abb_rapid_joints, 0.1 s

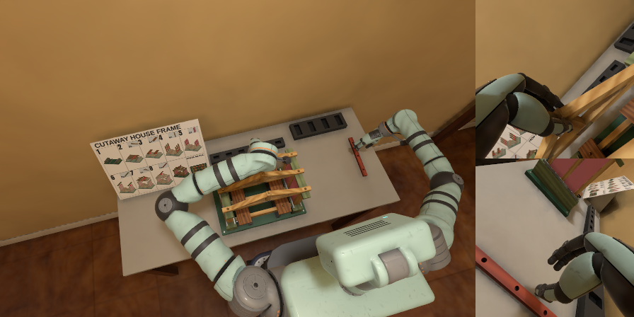R joints 39 62 -29 65 137 -99 -58, 489 -405 91, 0 0 -100, 8 100 0, 32, tips 12 17 105, 18 62 105, 4 62 106. L joints 84 53 -55 120 103 -118 117, 471 97 312, -5 1 -100, -100 4 5, 15, tips 13 -24 106, 18 -52 106, 3 -51 106. Torso joints 253. Base. Camera 88 247 1175, 41 -9 -91, -25 -97 -2
T_ROB_R: MoveAbsJ [39.4,62.4,-29.0,65.1,136.8,-99.4,-58.0], vmax, fine, tool0;
T_ROB_R: g_MoveTo 32.1;
T_ROB_R: Set_thumb [12.4,17.0,104.7];
T_ROB_R: Set_index [17.7,61.6,105.4];
T_ROB_R: Set_middle [3.9,61.8,105.7];
T_ROB_L: MoveAbsJ [84.4,53.3,-55.0,120.0,102.9,-118.2,117.2], vmax, fine, tool0;
T_ROB_L: g_MoveTo 14.5;
T_ROB_L: Set_thumb [13.1,-24.2,106.3];
T_ROB_L: Set_index [18.1,-51.6,105.6];
T_ROB_L: Set_middle [3.3,-51.1,106.1];
Set_torso [252.6];
Set_base [0.0,0.0,0.0];

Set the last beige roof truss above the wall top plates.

T_ROB_R: MoveAbsJ [38.0,60.7,-28.7,61.6,135.2,-98.9,-62.0], vmax, fine, tool0;
T_ROB_R: g_MoveTo 32.5;
T_ROB_R: Set_thumb [12.6,17.0,104.7];
T_ROB_R: Set_index [18.2,61.8,105.4];
T_ROB_R: Set_middle [3.9,61.7,105.7];
T_ROB_L: MoveAbsJ [84.7,53.4,-54.8,119.8,103.4,-118.3,117.1], vmax, fine, tool0;
T_ROB_L: g_MoveTo 18.3;
T_ROB_L: Set_thumb [13.1,-22.2,106.3];
T_ROB_L: Set_index [18.1,-54.6,105.6];
T_ROB_L: Set_middle [3.3,-54.1,106.1];
